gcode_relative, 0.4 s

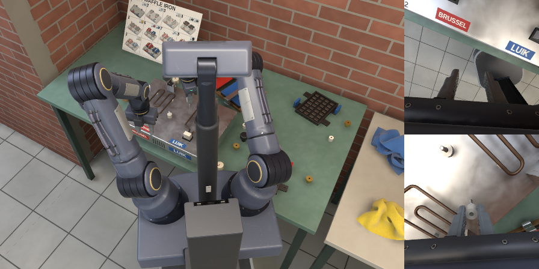R 565 21 944, 0 0 -100, 99 17 0, 19. L 372 204 987, 0 0 -100, -31 -95 0, 42. Base. Camera -532 51 2096, 61 -5 -79, -9 -100 -1

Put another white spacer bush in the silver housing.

T1 G91 G1 X-0.6 Y-1.0 Z-5.9 A0.0 B0.0 C0.0 S0.1
